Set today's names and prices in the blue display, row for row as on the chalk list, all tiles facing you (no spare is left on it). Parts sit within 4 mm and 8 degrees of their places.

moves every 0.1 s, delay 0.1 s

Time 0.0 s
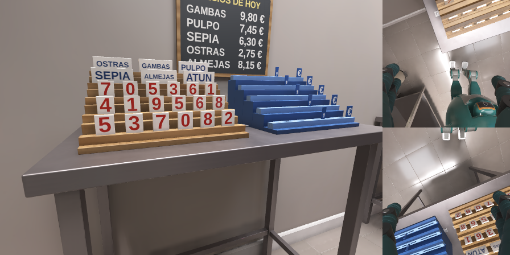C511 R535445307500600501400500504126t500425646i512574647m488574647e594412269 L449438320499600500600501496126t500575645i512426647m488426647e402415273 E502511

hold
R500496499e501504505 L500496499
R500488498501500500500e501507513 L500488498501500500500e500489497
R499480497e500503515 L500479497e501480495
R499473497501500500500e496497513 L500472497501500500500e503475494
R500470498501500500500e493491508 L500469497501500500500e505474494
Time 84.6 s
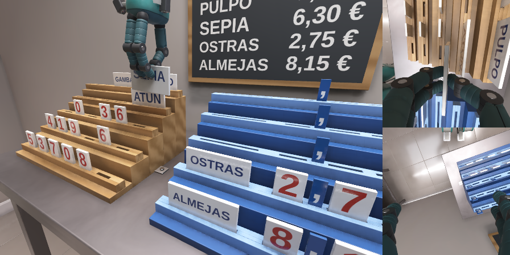C519 R578451260500600500430500571126t500425646i512574647m488574647e592427196 L484504344491600501550504587000t500507645i512492646m488492646e417441325 E545519

L545505468499500502500e541493510
L546505468499500502500e545493508
L546506469
L544509470499500502500
L536508475
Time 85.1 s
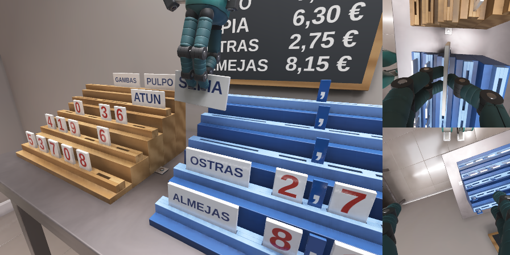C519 R578451261500600500430500571126t500425646i512574647m488574647e592428196 L509508327487599500549507587000t500507645i512492646m488492646e443439329 E545519

L526506482
L513503491
L503501497
hold
Lt500472482i500525486
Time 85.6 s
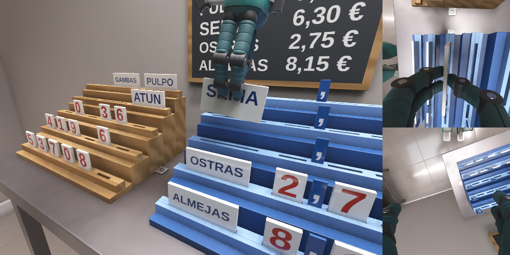C519 R578451261500600501430500571126t500425646i512574647m488574647e592428196 L516510322487599500549507587000t500507645i512492646m488492646e450439329 E545519

hold
hold
L500515501499499500500
L500528501
L499527501
L500517501500500500500e504504501
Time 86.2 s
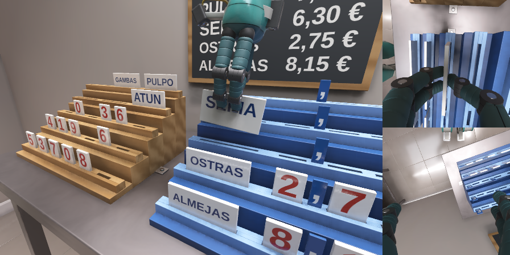C519 R578451261500600500430500571126t500425646i512574647m488574647e592428196 L516517322486599498549508587000t500508645i512492646m488492646e451443330 E545519

L500511500
L501508499
L502506499
L503504499499500499500
L501504500498500497500
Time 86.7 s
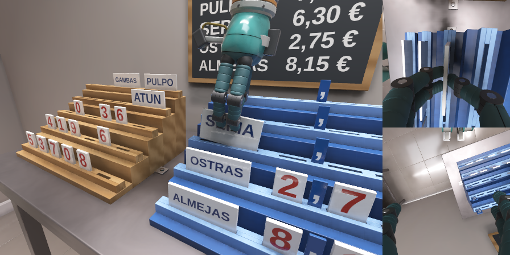C519 R578451261500600500430500571126t500425646i512574647m488574647e592428196 L516523322487599498549508587000t500508645i512492646m488492646e453444330 E545519

L498505501497500495500
L497507501497500494500
L497507502497500495500
L498504501498500497500
hold
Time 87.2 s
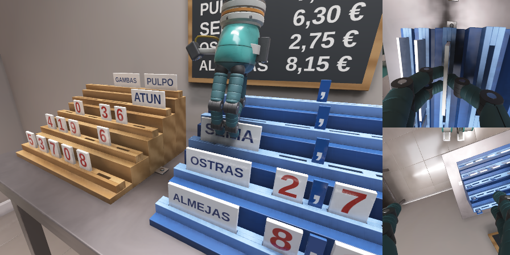C519 R578451261500600500430500571126t500425646i512574647m488574647e592428196 L515526323495600493549509587000t500508645i512492646m488492646e447446332 E545519

L500500500
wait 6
L500501500t500485493i500513494m500513494
L500502500t500501500i500501500m500501500
Lt500502500i500499500m500499500
Lt500502500i500497500m500497500
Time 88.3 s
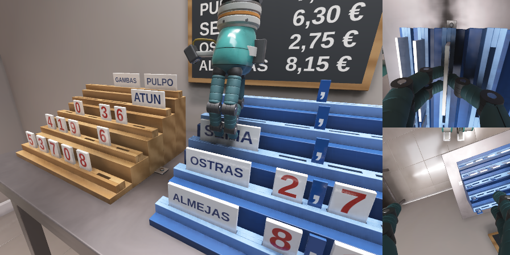C519 R578451261500600501430500571126t500425646i512574647m488574647e592428196 L515526323495600493549508587002t500510645i512491647m488491646e447446332 E545519

Lt500503500i500496500m500496500
Li500496500m500496500
Lt500503500
L499498500i500498500
L499487500t500502500m500499500
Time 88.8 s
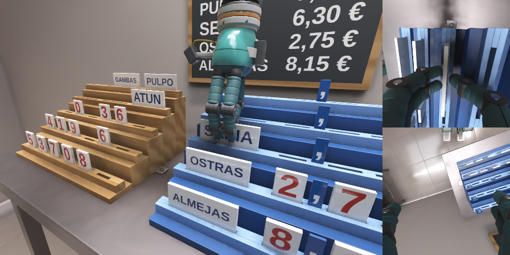C519 R578451261500600500430500571126t500425646i512574647m488574647e592428196 L515526323495600493549508587010t500513645i512487647m488487646e447446332 E545519

L498474501t500502500i500499500
L490468505502500499500
L480469511504500498500
L469480516505500497500
L462492520505500497500
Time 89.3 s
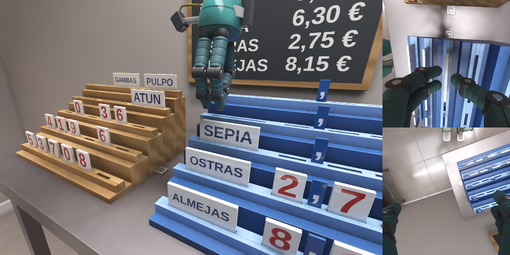C519 R578451260500600501430500571126t500425646i512574647m488574647e592428196 L505512328499600499550501587012t500515645i512486647m488486646e434442329 E545519

L459499522504500498500
L459501522504500498500
L459501521505500498500
L459501521505500498500
L459501522504500498500
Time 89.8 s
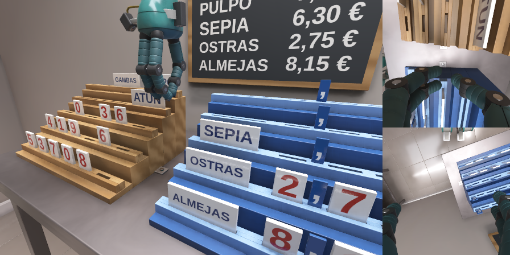C519 R578451261500600501430500571126t500425646i512574647m488574647e592428196 L482512340503600507549492587012t500515645i512486647m488486646e410445323 E545519

L459501522505500498500
L459501522505500498500
L460501521504500498500
L465501519503500498500
L474500515
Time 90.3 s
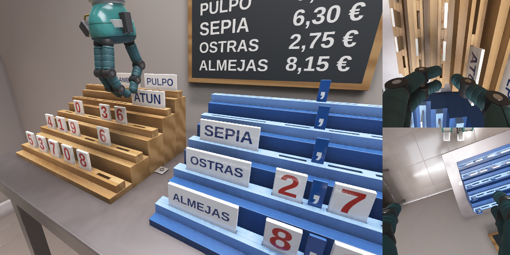C519 R578451261500600501430500571126t500425646i512574647m488574647e592428196 L463512351507599514549484586012t500515645i512486647m488486646e391448311 E545519

L486500508
L496500502
L500500500
hold
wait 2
L500515500
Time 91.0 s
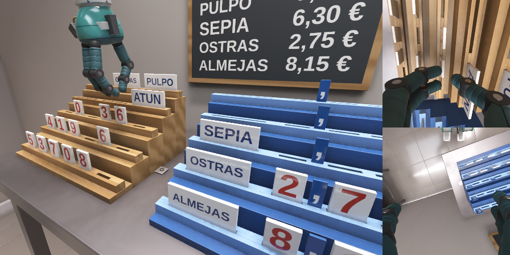C519 R578451261500600501430500571126t500425646i512574647m488574647e592428196 L459512353507599514549484586012t500515645i512486647m488486646e389449309 E545519

L500529500
L499531500
L499524499t500496500i500505500m500504500
L500513499m500505500
L500505500t500496500i500505500
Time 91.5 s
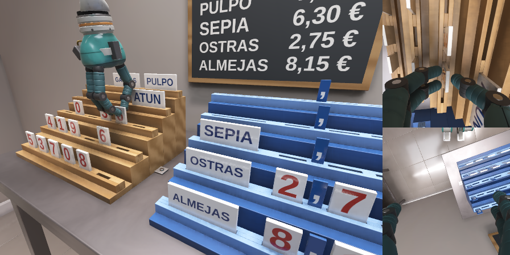C519 R578451261500600500430500571126t500425646i512574647m488574647e592428196 L459525353507599514549484586007t500513645i512488647m488488647e391449311 E545519

Lt500496500i500506500m500505500
L500499501499500501500t500496500i500506500m500505500
L500490501494500504500t500501500i500501500m500502500
L501478501490500506500t500489495i500509496m500508496
L502467501492500504500t500477487i500518490m500516491
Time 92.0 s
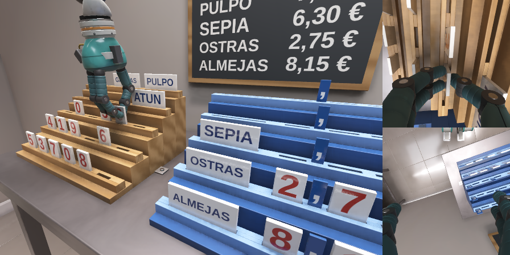C519 R578451261500600500430500571126t500425646i512574647m488574647e592428196 L459521353502600506549493587002t500511645i512492647m488492647e394449313 E545519

L505462498t500469480i500524486m500523487
L518467489499500501500t500471481
L533478481498500501500i500524486m500523487
L544490477t500472482e530491517
L548498475498500501500e535489517
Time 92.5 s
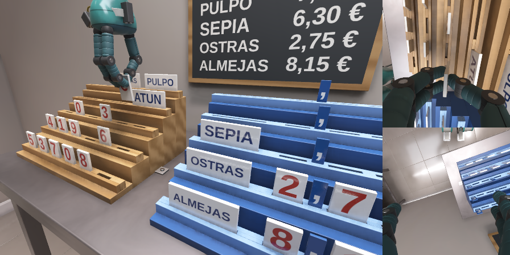C519 R578451261500600500430500571126t500425646i512574647m488574647e592428196 L469507347500600502549498587000t500508644i512493646m488493646e402446319 E545519

L548500474498500501500e539490519
L547503474498500501500e542490517
L548500475498500501500e543490514
L548499474
L548501473498500500500
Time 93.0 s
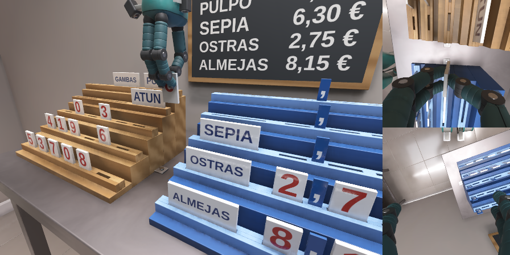C519 R578451260500600501430500571126t500425646i512574647m488574647e592427196 L498507332498600499550502587000t500508644i512493646m488493646e425440327 E545519

L547502474498500500500
L547502475498500501500
L548501475498500501500e551495500
L548502474498500500500e551496496
L546504475498500500500
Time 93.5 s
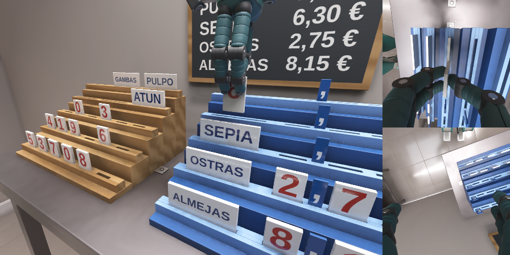C519 R578451261500600500430500571126t500425646i512574647m488574647e592427196 L524508318496600495549506587000t500508644i512493646m488493646e453438328 E545519

L538505479
L527506485
L514503493
L504500498t500473483
hold
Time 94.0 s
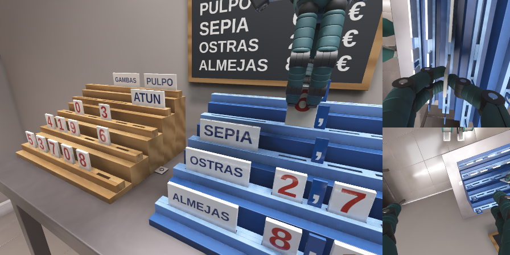C519 R578451261500600500430500571126t500425646i512574647m488574647e592428196 L537510311496600494549507587000t500508644i512493646m488493646e466439326 E545519

hold
L500515501499500501500
L499528501498499501500
L499528501498499501500
L500519500
